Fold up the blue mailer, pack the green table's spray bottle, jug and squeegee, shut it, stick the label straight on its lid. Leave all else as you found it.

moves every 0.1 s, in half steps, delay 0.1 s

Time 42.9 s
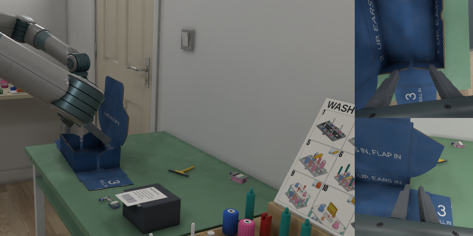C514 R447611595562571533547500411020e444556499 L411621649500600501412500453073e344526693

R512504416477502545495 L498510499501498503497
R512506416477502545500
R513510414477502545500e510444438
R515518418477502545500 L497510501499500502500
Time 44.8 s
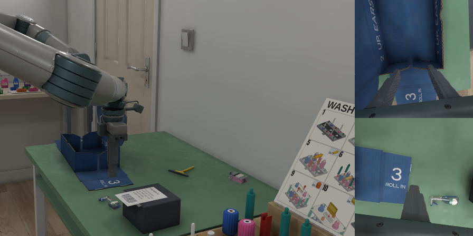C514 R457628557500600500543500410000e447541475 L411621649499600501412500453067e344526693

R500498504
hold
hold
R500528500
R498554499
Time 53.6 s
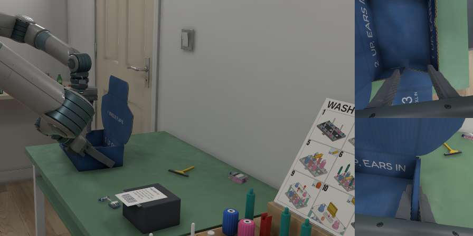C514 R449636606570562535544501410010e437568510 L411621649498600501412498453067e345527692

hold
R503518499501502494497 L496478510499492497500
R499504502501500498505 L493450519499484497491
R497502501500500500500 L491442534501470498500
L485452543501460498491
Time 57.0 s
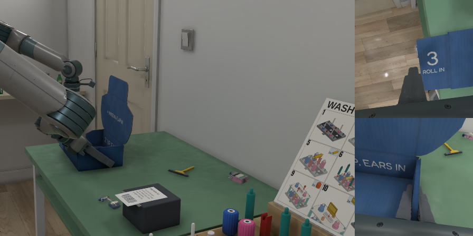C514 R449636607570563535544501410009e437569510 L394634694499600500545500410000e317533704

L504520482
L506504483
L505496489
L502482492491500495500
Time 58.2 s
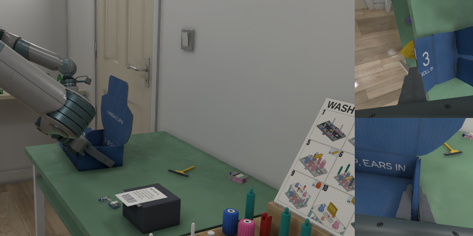C514 R449636606570563535544501410009e437568509 L396629689515594469542465416000e306536706

L531472435473500486500
L537480424
L539482421495500497510e530502493
L539472421501500498506e535490496
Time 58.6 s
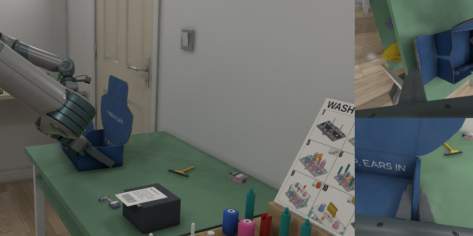C514 R449636607570563535544501410010e437568509 L400625680523586454539448424000e304539706

L537460424504500500538
L535462428507500504500
L535474428509500505540
L533500427507500504518
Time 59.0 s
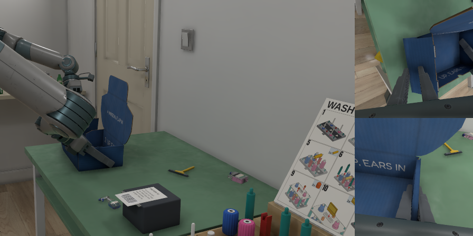C514 R449636607570563535544501410009e437569510 L406620668523586455539450423036e309537705

L533518431
L523522451
L512514472502500501500
hold
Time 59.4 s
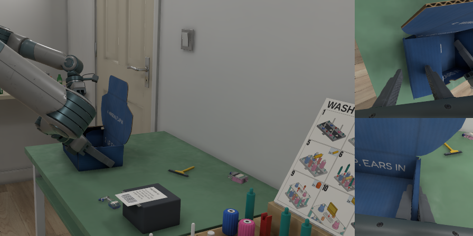C514 R449636607570563535544501410010e437569510 L412621657521588458540453421055e317538703

hold
hold
hold
hold
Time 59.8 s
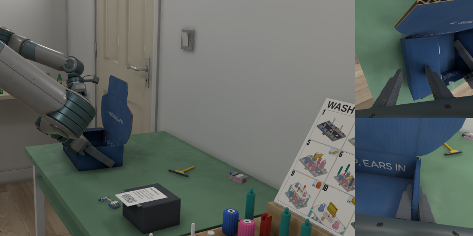C514 R449636607570563535544501410010e437569510 L412621656521588458540453421055e318538702

L501500494500500500486
L506500487500500500472
L509498482
L510498480503498499500e517494496
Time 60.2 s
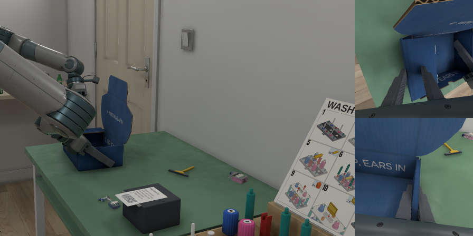C514 R449636607570563535544501410010e437569510 L413621656521588458540453421028e318538702

L509502485516494493500
L508508491530490490504
L508512495538488484500
L508516498542486481500
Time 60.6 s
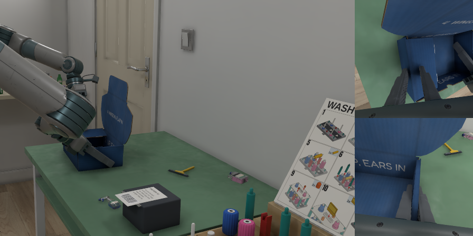C514 R449636607570563535544501410009e437569510 L414622653524590465541457419031e320536702

L512516500543486480500
L515518502544488478500
L519516507545490476500
L521518511545492476500
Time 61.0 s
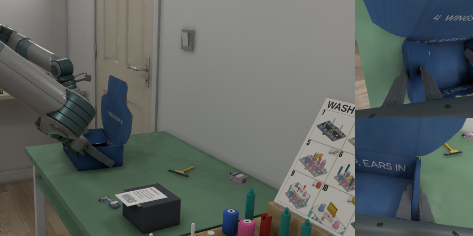C514 R449636607570563534544501410009e437569510 L416624653536593489543473414032e321536702

L525518513544494475500
L527516514545494473500
L528514515545494473500
L527512517545496473500e527552465
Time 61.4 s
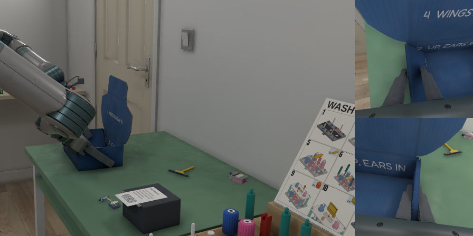C514 R449636607570563534544501410009e437569510 L420627655548587513544489411032e324543698

L526512518545498473500e524550465
L524512522544500471500e517552466
L523514524544502471500e512554465
L521514523541502471500
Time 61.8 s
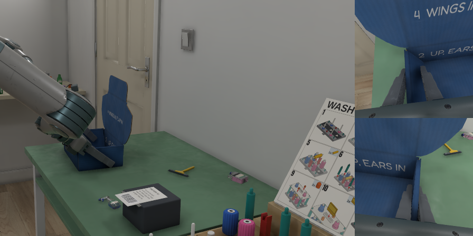C514 R449636607570563534543501410010e437569510 L424629657560573533544504410032e328552693

L516512517530502481500
L508506510518500490487
L502504508
L499504509504498498490
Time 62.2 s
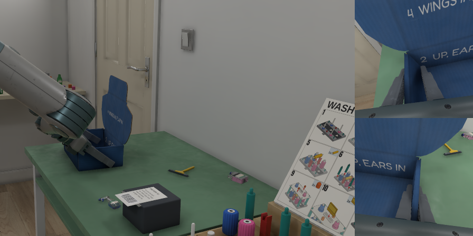C514 R449636607570563534543500410010e437569510 L427630660569558543543514411031e328558689

L500506507504494500490
L500506507504494500490
L500506507506496501490
L501506506506496501491
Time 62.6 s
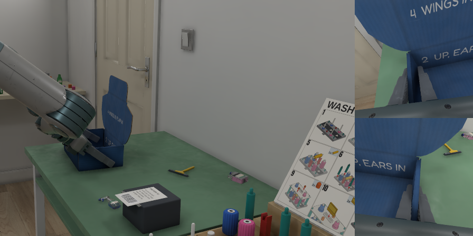C514 R449636606570563534543501410009e437569510 L426630660571557542543513411019e327558690

L501506503498496499500
L502506501490494494494
L502506501482496491500
L502504501482494491494
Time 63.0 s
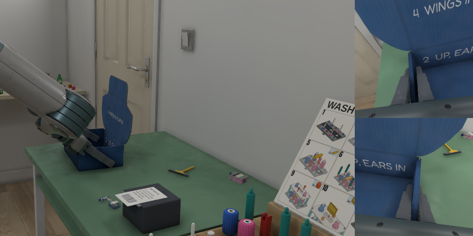C514 R449636606570563534543500410009e437569510 L426630661571557540543510410012e325558691

L501504503488494493494
L501502503496494495495e502504497
L501502503501496498500
R497502501
